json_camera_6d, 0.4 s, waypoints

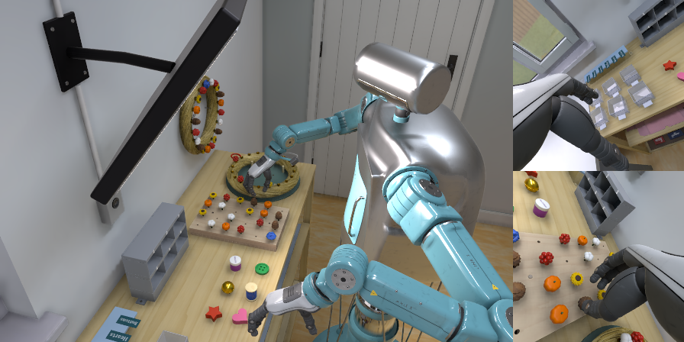R 8 72 1577, 0 83 56, -93 21 -30, 29, tips 15 25 124, 24 69 125, 6 69 125. L 56 320 873, 1 83 56, 100 4 -6, 96, tips 15 12 123, 21 -106 124, 4 -106 125. Base. Camera 1026, -1 -83 -56
{"right": {"position": [0.008, 0.072, 1.577], "rotation": [0.370, 0.520, -0.770, -0.929, 0.211, -0.304], "gripper": 0.029, "thumb": [0.015, 0.025, 0.124], "index": [0.024, 0.069, 0.125], "middle": [0.006, 0.069, 0.125]}, "left": {"position": [0.056, 0.320, 0.873], "rotation": [0.073, -0.556, 0.828, 0.997, 0.035, -0.065], "gripper": 0.096, "thumb": [0.015, 0.012, 0.123], "index": [0.021, -0.106, 0.124], "middle": [0.004, -0.106, 0.125]}, "base": [0.000, 0.000, 0.000]}

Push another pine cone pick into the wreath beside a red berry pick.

{"right": {"position": [0.059, 0.141, 1.500], "rotation": [0.450, 0.496, -0.743, -0.893, 0.253, -0.372], "gripper": 0.029, "thumb": [0.015, 0.024, 0.124], "index": [0.024, 0.069, 0.125], "middle": [0.006, 0.069, 0.125]}, "left": {"position": [0.056, 0.321, 0.873], "rotation": [0.074, -0.556, 0.828, 0.997, 0.036, -0.065], "gripper": 0.096, "thumb": [0.015, 0.012, 0.123], "index": [0.021, -0.106, 0.124], "middle": [0.004, -0.106, 0.125]}, "base": [0.000, 0.000, 0.000]}
